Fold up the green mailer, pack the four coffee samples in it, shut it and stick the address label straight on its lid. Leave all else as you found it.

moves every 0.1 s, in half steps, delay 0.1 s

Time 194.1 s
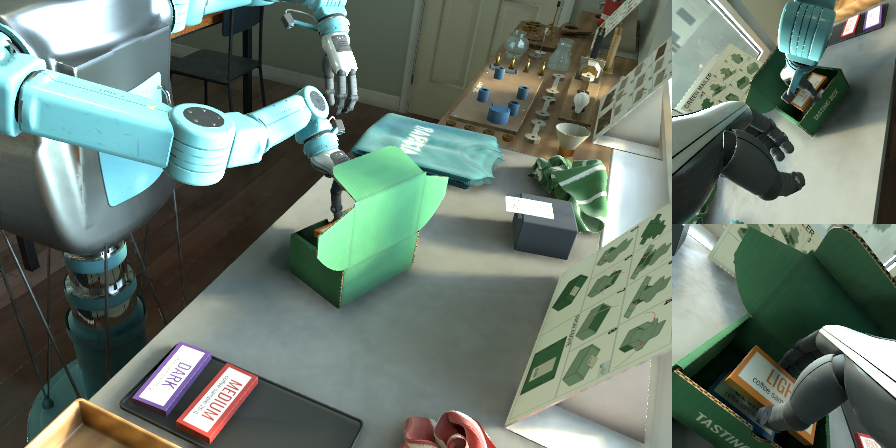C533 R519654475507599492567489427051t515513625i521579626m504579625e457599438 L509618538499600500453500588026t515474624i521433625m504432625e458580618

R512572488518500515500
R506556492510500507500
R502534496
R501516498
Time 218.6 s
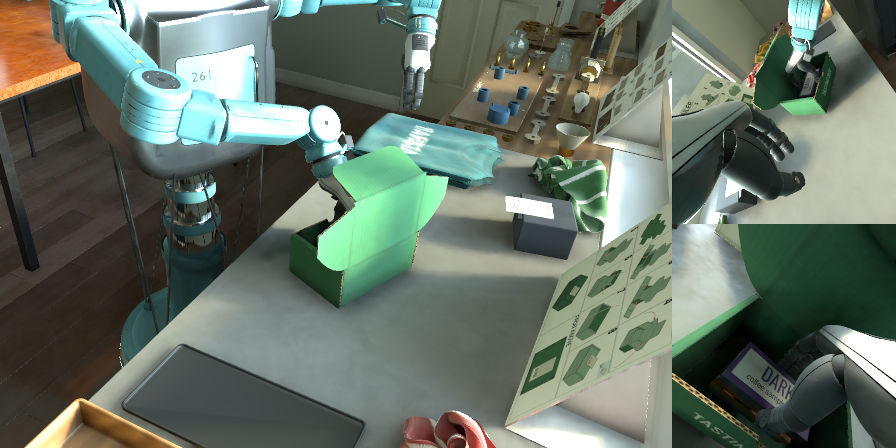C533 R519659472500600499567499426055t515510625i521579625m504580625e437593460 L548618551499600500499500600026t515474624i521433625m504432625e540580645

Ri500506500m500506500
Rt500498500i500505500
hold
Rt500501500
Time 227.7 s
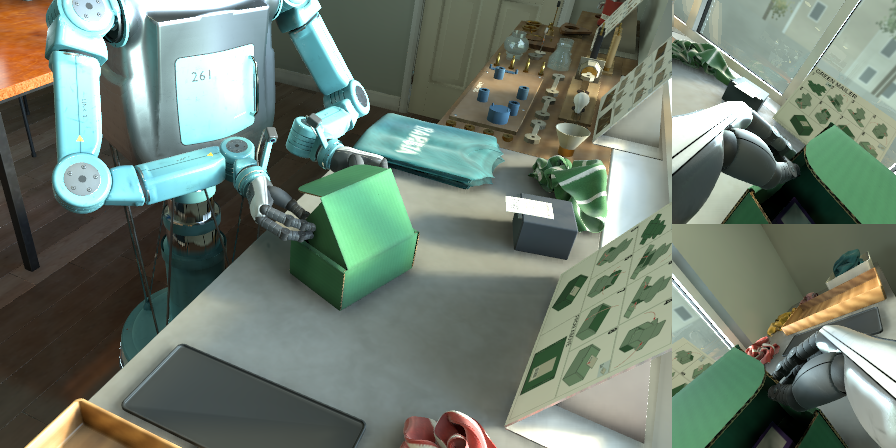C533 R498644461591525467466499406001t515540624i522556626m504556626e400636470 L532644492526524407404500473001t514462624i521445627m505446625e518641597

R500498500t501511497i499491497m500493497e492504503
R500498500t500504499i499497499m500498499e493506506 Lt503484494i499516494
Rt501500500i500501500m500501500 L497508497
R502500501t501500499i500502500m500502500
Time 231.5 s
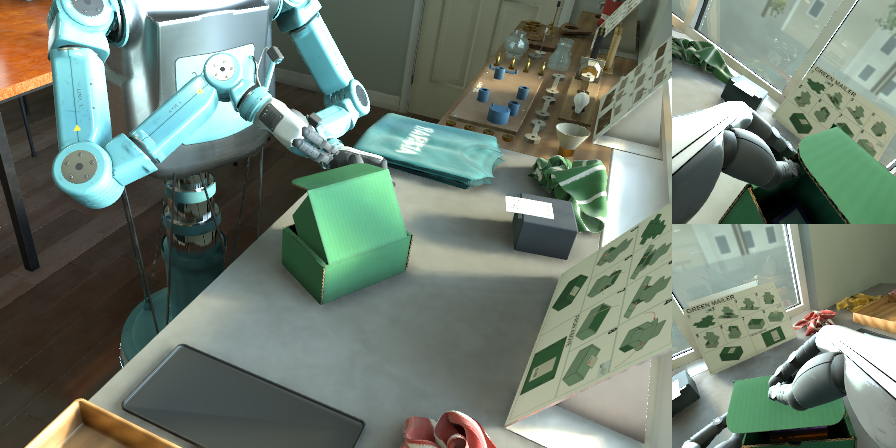C533 R505619484578558523528500404000t515540624i521551626m505550625e407627463 L532644492525525406403500474000t516461624i521447626m505447624e518641597

R498532514502524501500 L501498498e493506501
R499540517500530500500t500504499 L500496500e491508500
R499532511501522498500
R502526501500514500500 L498498499
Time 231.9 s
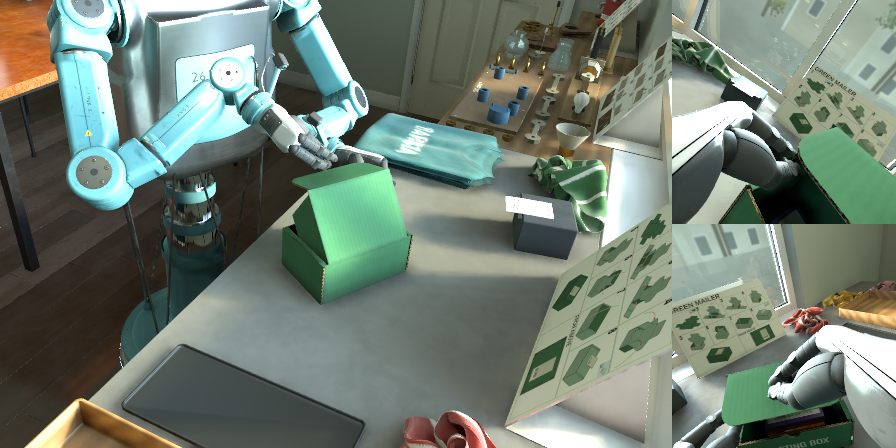C533 R505624486581558513515500401000t515541624i521551626m505550625e410632468 L532644492525526407403499474000t516461624i521447626m505447624e517642597

R503524497500510500500
R503520499500508500500 L500500500t501492498i499508498m500501500
R500510500 Lt501500500i500501500m500501500
R500504500 Lt500501500i500499500m500499500
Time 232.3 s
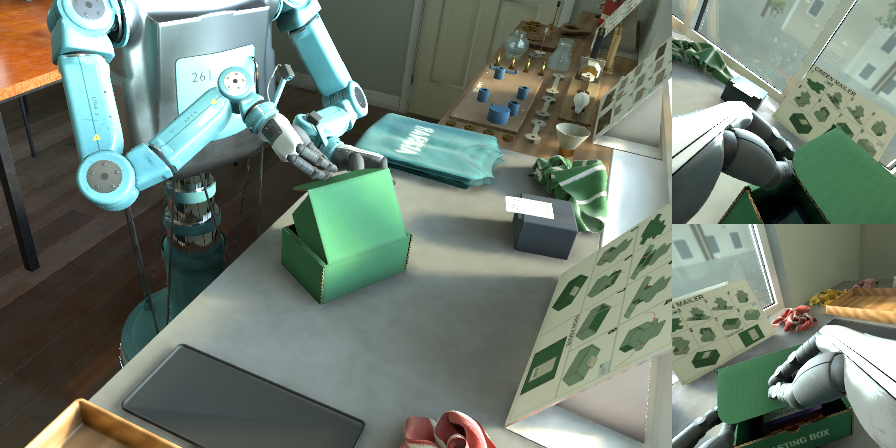C533 R506629486582557506507500400000t515541624i521551626m505550625e411635472 L532643492524526407403500475000t515462624i521447626m505447625e517642597

Lt500501500i500498500m500498500
Lt500501500i500495501m500497500
Lt500502499i500495500m500497500
Lt500508499i500485499m500491500
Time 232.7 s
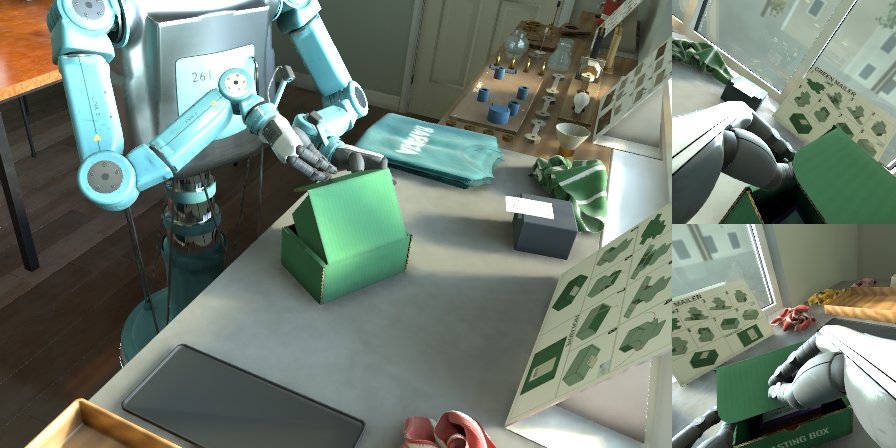C533 R506629486582557505506500400000t515541624i521551626m505550625e411635472 L532643492524526407403500475004t515464625i521446627m505445625e517642597

Lt500509499i500485498m500491500
Lt500506500i500486498
Lt500501500i500497499
L498496505i500503500
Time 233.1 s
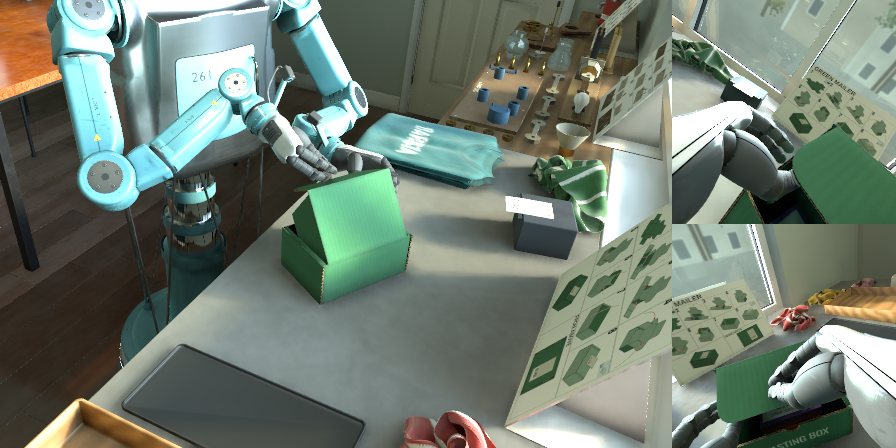C533 R506629486582557505506500400000t515541624i521551626m505550625e411635472 L532643492524526407403500475023t515472624i521431625m505436625e517642597

L492492514
L484488526
L479484537
L497480545505510498500t500497500i500504500m499504500
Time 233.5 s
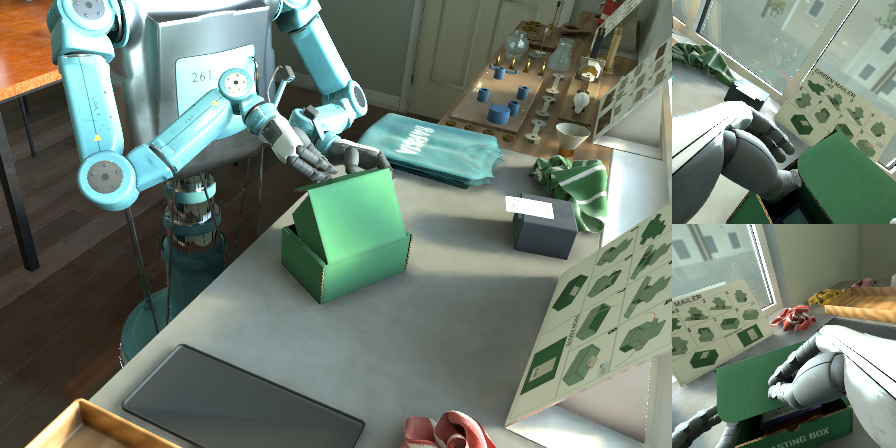C533 R506629486582557505506500400000t515541624i521551626m505550625e411635472 L529641496524526407403499475020t515471624i521435625m505435625e517642599

L534476551514530493500e571442585
L560474527523546488500t500497500i500504500m500504500e596410583
L568472481525550487500t500497500i500505500m500504500e591404541
L564474441525550487500m500504500e575412495
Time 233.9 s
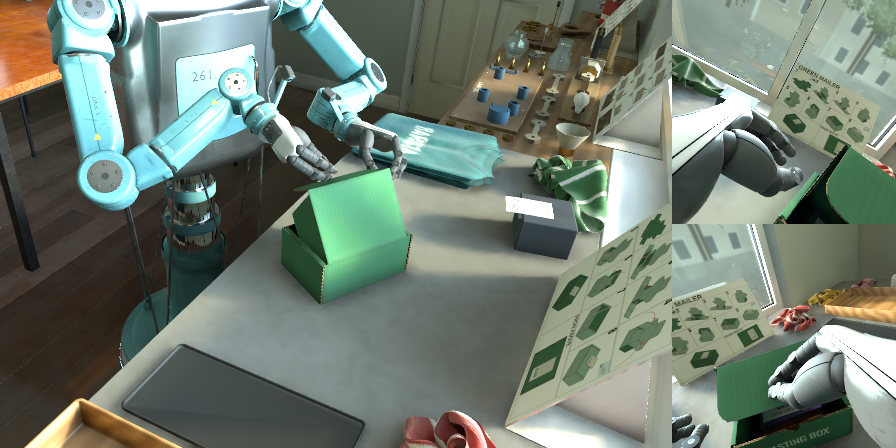C533 R506629486582557505506500400000t515541624i521551626m505550625e411635472 L536637503504536407400507498013t515468624i521439625m504440625e529632613

L557478423525550487500t500497500i500505500m500504500e565414468
L543478416525550489500t500497500i500505500m500504500e555416446
L523474411525550489500t500497500i500505500m500504500e547412427
L498472409525550487500t500497500i500505500m500504500e539406414
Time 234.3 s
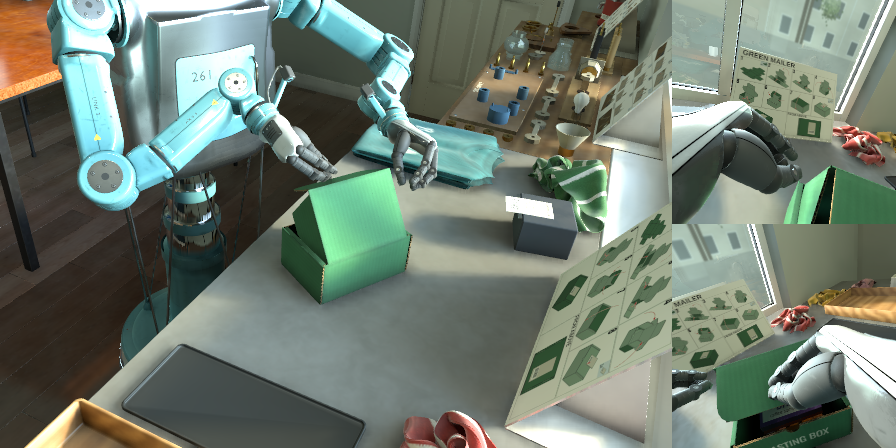C533 R506629486582557505506500400000t515541624i521551626m505550625e411635472 L545633487475553419407512536005t516465624i521445626m504445625e543614608

Rt500503499i500497499 L473474415525550487500t500497500m500504500e528400405
L452478423525550487500t500497500m500503500e513396403
L439478431526548486500t499497500e498396403
L434484442525546485500t499496500e484426409
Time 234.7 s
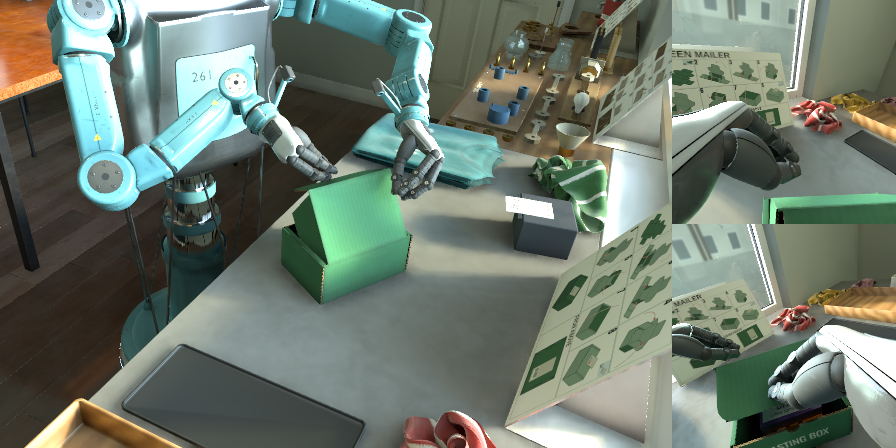C533 R506629486582557505506500400000t515541624i522551626m505550625e411635472 L535628469454571447431509572000t515461624i521449626m504449625e548589584

Rt500504499 L432494456523544488500t500496500e477462421
L441504480519540491500t500499500i500502499
L461514504515532491500t501495498i500505498m500502499
L478514514509520495500t501490497i499508497m500504499
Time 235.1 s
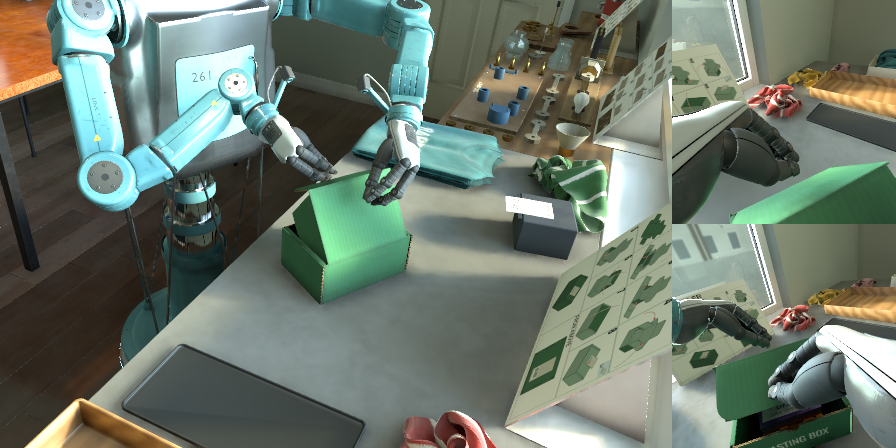C533 R506629486582557505506500400000t515541625i522551626m505549625e411635472 L524628464448580470453502588000t515460624i521449626m504449625e544584573

L491510511t501490496
L498504504502502501500t501498499i500503499m501500500
Lt501498499i500503499
hold
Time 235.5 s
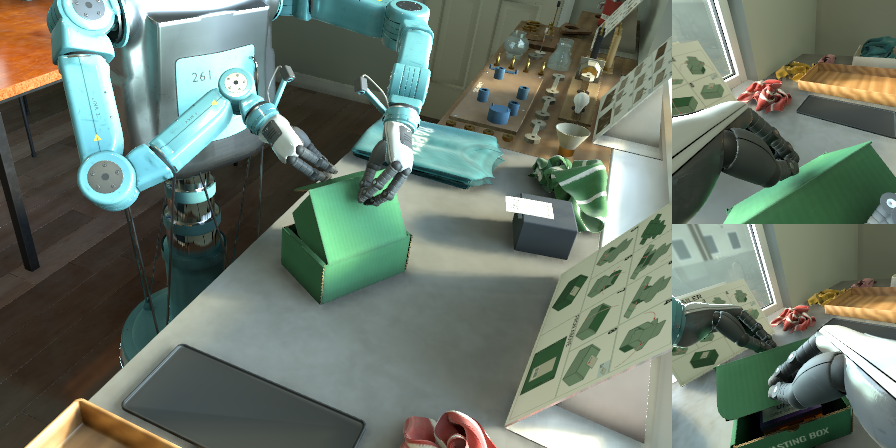C533 R506629486582557505506500400000t515541625i522551626m505550625e411635472 L522630466447581476458500591000t515459624i521449625m504451625e544585572

Lt500497499
Lm499500500
hold
hold
hold
hold
Lt501498499i500502499
hold
hold
hold
hold
Lt501497500i499503499
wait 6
Li500503499
hold
Lt500498499
hold
hold
R502502496500504500500 L497504503500502500500
R505506494500508500500 L492508507t501497499
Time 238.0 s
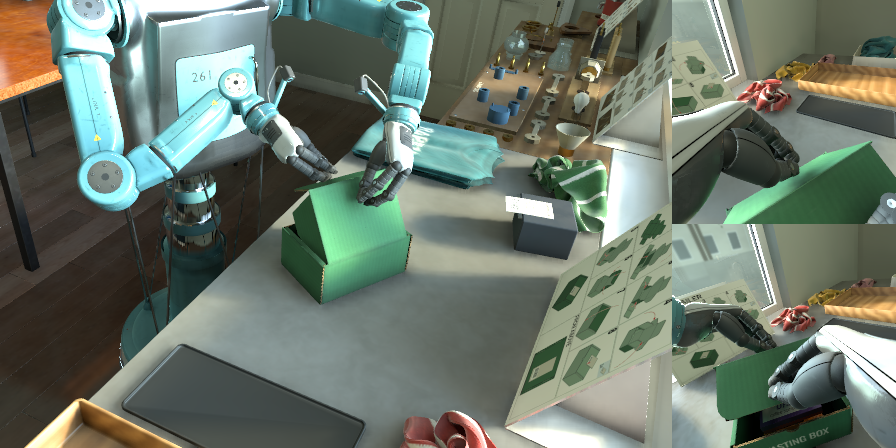C533 R506629486582557505506500400000t515541625i522551626m505549625e411635472 L522630466447581476458500591000t515459624i521449625m504450625e544585572

R506528496500518500500m499500500e511508518 L490512513
R504550500500526500500e515516531 L488514517
R506552496500530500500 L489514515
R510544492500528500500t501503499 L492512512
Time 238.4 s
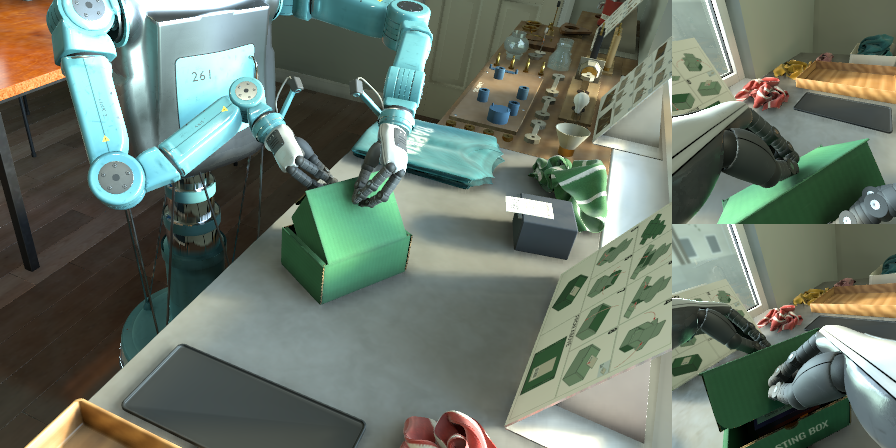C533 R507636485582557493491500400000t515541625i522551626m504549625e414637476 L520633469447581476459500591000t515458624i521449625m504450625e545585574

R508532493500516500500 L493510510
R501526498 L493512510
R497522503 L491516511t500499500i500503499
R494524508 L489520515
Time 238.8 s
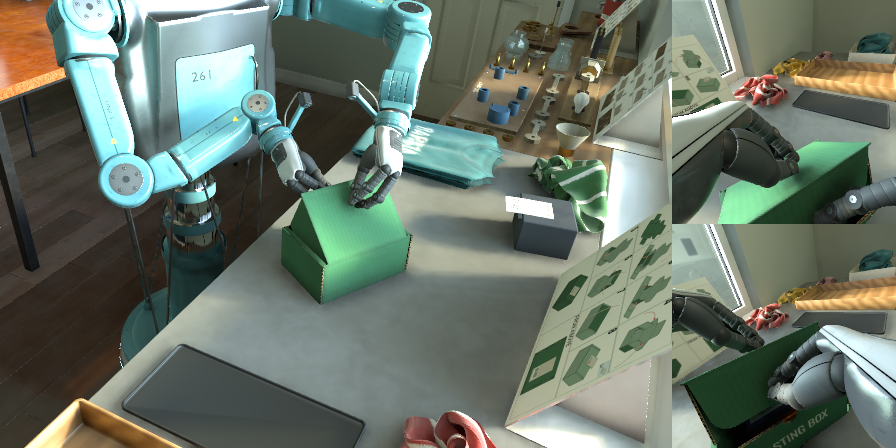C533 R507643484581557485482500402000t515540625i521549625m504549625e415640481 L518635471447581476459500591000t515458623i522449626m504450625e546587576

R491524516t500503499 L488526517t501495498i499505498m501502499
R489522519i500499500 L488530517t501497498i499506498
R492514512 L491522511e501502503
R498504504500502500500 Lt501495498i499505498
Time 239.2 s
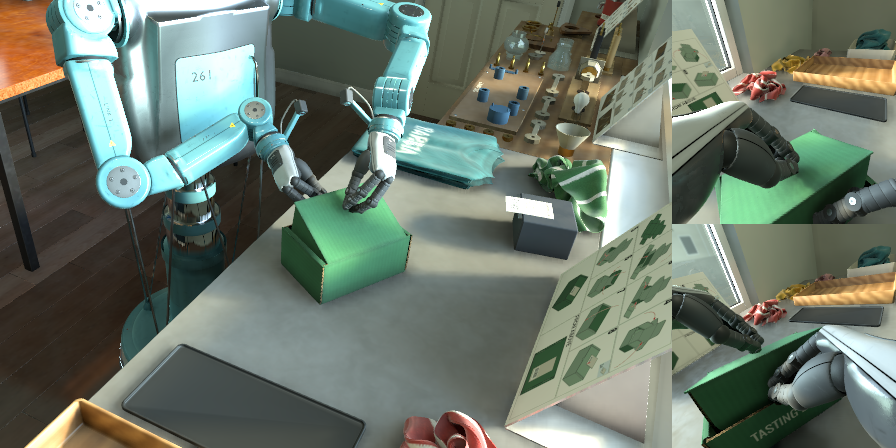C533 R506648487581557485482500402000t515540625i521550625m504549625e413642483 L516639474447581476459500591000t515458623i521450625m505450625e546588578

Lt501493499i499505498
Lt501492498i499506498m500503499
Ri500500499 Lt502491498
Lt502491497i499508497m500504499
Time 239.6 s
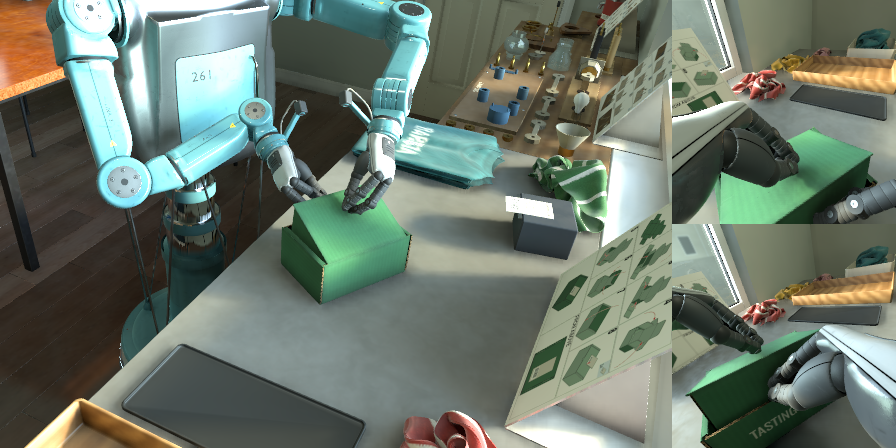C533 R505648487580557484481500402000t514540625i521549625m504549625e413642484 L516640474447581476459501591000t514458624i521449626m505450625e546588578

Rt500502499i500501500 Lt502493498i499506498m500503499
R498500499 Lt501499499i500502499m500501499
R483490508e494498493
R461480518t501504498e482506501 L497504501t501499499
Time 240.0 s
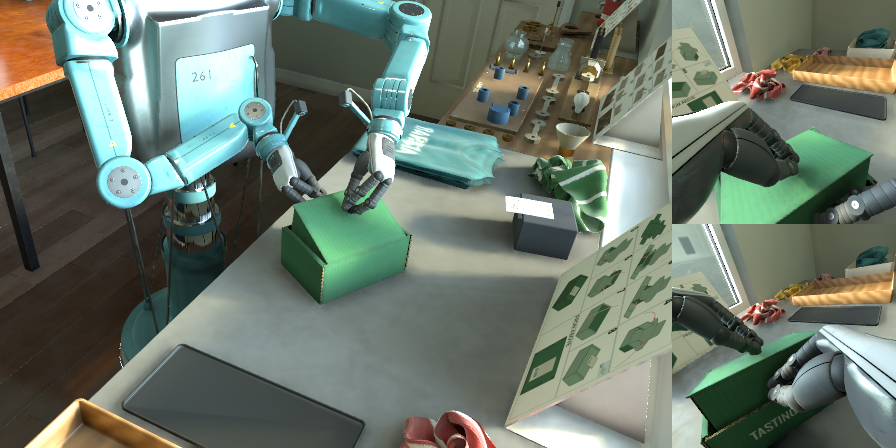C533 R505647487580557484481500402000t514538625i521548625m504549625e413642484 L516640474447581476459500591000t514459624i521450625m505450625e546587578

R437470504e453520512 L496514505t501495499i500502499m500502500
R420464479t501505499i500501500e428522509 L491528509t502484494i499508496m500505498
R439472474t501505499e443512500 L489534510t503481492i499510495m500506497
R475490488 L491532509t504481492i499510495
